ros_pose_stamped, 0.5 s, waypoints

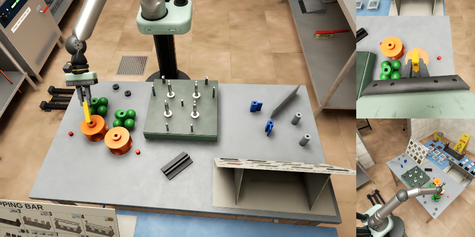R 796 -157 163, 63 7 -78, 12 -99 1, 17. Base. Camera 1370 330 912, -56 -11 -82, -10 99 -7
pose: {position: {x: 0.7960, y: -0.1570, z: 0.1629}, orientation: {x: -0.940, y: -0.057, z: -0.335, w: 0.016}}
gripper: {position: 0.0174}
base: {forward: 0.0000, left: 0.0000, turn_left: 0.000}

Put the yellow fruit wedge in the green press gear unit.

pose: {position: {x: 0.7963, y: -0.1560, z: 0.2080}, orientation: {x: -0.939, y: -0.056, z: -0.338, w: 0.019}}
gripper: {position: 0.0089}
base: {forward: 0.0000, left: 0.0002, turn_left: 0.000}
